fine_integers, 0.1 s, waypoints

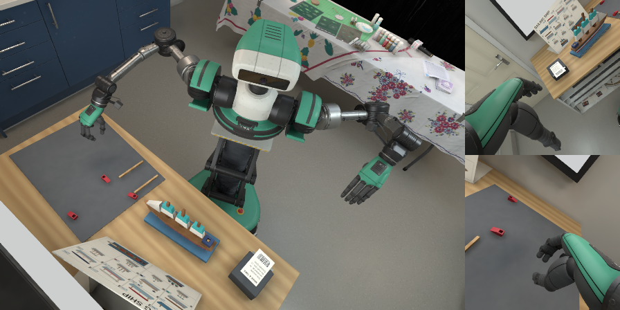R 262 -584 118, 5 10 -99, 89 -47 0, 28, tips 14 25 125, 24 68 125, 7 67 125, -10 40 66, -21 39 60. L 297 412 364, 0 0 -100, -87 49 0, 96, tips 15 12 123, 21 -106 124, 4 -106 125, -13 -107 122, -28 -104 102. Base. Camera 894 -8 1146, -59 -1 -81, -25 95 17
26212,-58380,11773,-26384,-15939,-1493,2753,1450,2525,12474,2422,6820,12499,659,6736,12492,-1015,4033,6582,-2114,3929,5968,29677,41167,36400,15820,-27129,-80,9600,1504,1201,12308,2110,-10567,12423,396,-10620,12530,-1255,-10690,12154,-2814,-10439,10221,0,0,0

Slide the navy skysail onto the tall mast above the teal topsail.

17932,-64189,9332,-26965,-15785,-757,2812,1460,2509,12476,2418,6873,12544,658,6826,12494,-1019,4034,6538,-2082,3934,5981,29696,41170,36385,15794,-27065,49,9600,1504,1201,12308,2111,-10567,12423,396,-10620,12530,-1255,-10690,12154,-2815,-10439,10221,16,-5,2
